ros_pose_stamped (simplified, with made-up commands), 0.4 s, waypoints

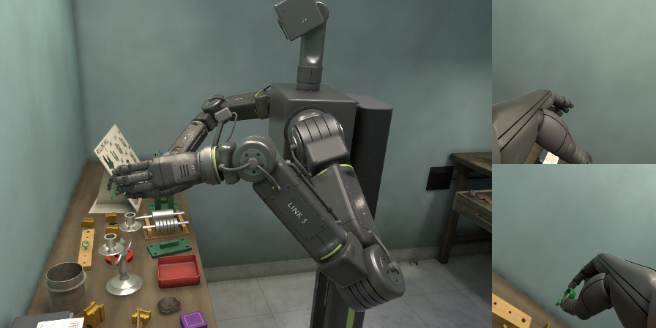R 608 -195 164, 62 5 -78, 78 7 62, 8, tips 13 24 104, 13 53 106, 6 36 57, -9 35 50, -18 34 46. L 420 360 444, 63 -71 -31, -75 -66 1, 81, tips 13 10 103, 18 -89 104, 3 -90 105, -11 -90 102, -24 -88 86. Base. Camera 312 1029 689, -10 -94 -33, -100 9 5
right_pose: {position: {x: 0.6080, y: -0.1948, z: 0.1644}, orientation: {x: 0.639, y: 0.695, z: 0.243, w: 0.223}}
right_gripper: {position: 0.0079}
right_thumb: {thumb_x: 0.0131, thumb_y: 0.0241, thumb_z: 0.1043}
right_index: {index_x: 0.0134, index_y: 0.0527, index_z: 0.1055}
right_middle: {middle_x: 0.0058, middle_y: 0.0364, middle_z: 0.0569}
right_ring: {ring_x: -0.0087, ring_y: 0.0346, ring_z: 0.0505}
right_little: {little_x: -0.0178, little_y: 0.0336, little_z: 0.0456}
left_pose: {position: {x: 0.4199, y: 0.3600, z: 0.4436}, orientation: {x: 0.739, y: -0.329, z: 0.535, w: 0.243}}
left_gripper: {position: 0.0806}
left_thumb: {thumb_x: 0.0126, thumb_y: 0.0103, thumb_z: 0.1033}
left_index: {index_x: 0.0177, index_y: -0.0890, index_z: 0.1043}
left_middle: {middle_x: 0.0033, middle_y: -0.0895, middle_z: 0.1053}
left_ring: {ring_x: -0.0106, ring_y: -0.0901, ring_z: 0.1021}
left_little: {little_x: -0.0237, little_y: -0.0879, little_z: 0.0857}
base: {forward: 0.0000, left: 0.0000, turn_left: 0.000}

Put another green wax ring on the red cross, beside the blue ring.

right_pose: {position: {x: 0.6045, y: -0.1973, z: 0.1685}, orientation: {x: 0.639, y: 0.693, z: 0.247, w: 0.224}}
right_gripper: {position: 0.0000}
right_thumb: {thumb_x: 0.0130, thumb_y: 0.0288, thumb_z: 0.1033}
right_index: {index_x: 0.0139, index_y: 0.0478, index_z: 0.1044}
right_middle: {middle_x: 0.0057, middle_y: 0.0364, middle_z: 0.0573}
right_ring: {ring_x: -0.0089, ring_y: 0.0348, ring_z: 0.0503}
right_little: {little_x: -0.0174, little_y: 0.0336, little_z: 0.0454}
left_pose: {position: {x: 0.4206, y: 0.3604, z: 0.4434}, orientation: {x: 0.739, y: -0.329, z: 0.535, w: 0.243}}
